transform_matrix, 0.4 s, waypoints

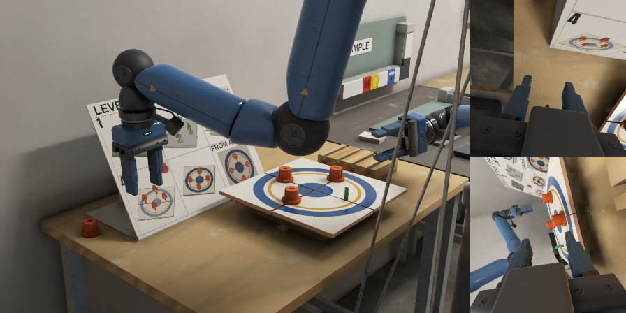R 401 -104 121, -1 98 -18, 0 -18 -98, 52. L 324 490 143, 1 -3 -100, 43 -90 3, 49. Base. Camera -712 697 579, 88 -34 -34, -36 -93 0
right matrix: 1.000 -0.001 -0.006 0.401 0.006 -0.182 0.983 -0.104 -0.002 -0.983 -0.182 0.121; gripper: 0.052
left matrix: 0.903 0.429 0.010 0.324 0.430 -0.902 -0.033 0.490 -0.006 0.034 -0.999 0.143; gripper: 0.049
base: 0.000 0.000 0.000

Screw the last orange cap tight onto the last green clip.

right matrix: 1.000 -0.001 -0.006 0.402 0.006 -0.184 0.983 -0.103 -0.002 -0.983 -0.183 0.121
left matrix: 0.900 0.434 0.024 0.384 0.435 -0.898 -0.072 0.574 -0.009 0.075 -0.997 0.097
